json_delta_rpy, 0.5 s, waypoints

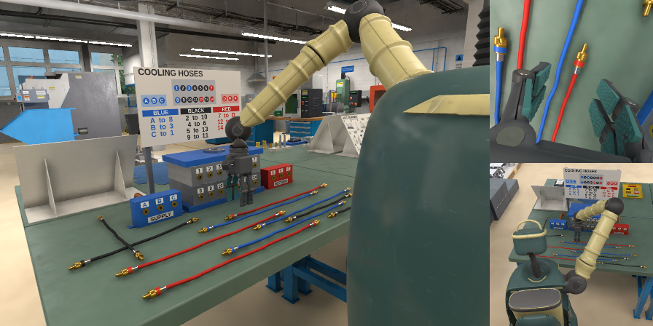R 663 -291 68, 1 4 -100, 97 -22 0, 64. Base. Camera 73 458 391, 59 -78 -21, -80 -59 -3

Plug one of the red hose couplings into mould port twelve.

{"arm": {"position": {"x": 0.8, "y": -6.0, "z": -5.0}, "rotation": {"roll": -0.3, "pitch": -0.2, "yaw": 1.6}}, "base": {"forward": 0.1, "left": 0.0, "turn_left": 0.0}}
